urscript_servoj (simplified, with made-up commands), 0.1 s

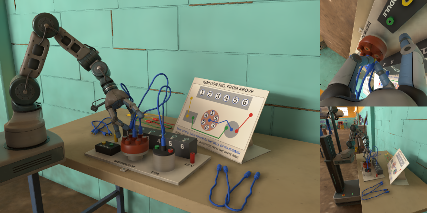R joints -60 85 16 126 36 17 -40, 394 -183 121, -1 -62 -79, 100 -4 1, 8, tips 0 -13 157, 97 0 156, 0 14 158, -97 0 156. Torso joints 576. Base. Camera -398 -1075 529, 71 65 -27, 67 -74 -2
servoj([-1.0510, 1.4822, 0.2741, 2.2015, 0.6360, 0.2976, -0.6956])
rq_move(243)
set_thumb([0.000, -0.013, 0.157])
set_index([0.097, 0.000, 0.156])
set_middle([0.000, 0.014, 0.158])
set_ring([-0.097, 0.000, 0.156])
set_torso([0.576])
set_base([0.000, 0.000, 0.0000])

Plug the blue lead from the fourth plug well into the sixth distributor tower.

servoj([-1.0507, 1.4823, 0.2721, 2.2010, 0.6357, 0.2988, -0.6970])
rq_move(255)
set_thumb([0.000, 0.000, 0.150])
set_middle([0.000, -0.006, 0.146])
set_base([0.000, 0.000, -0.0004])
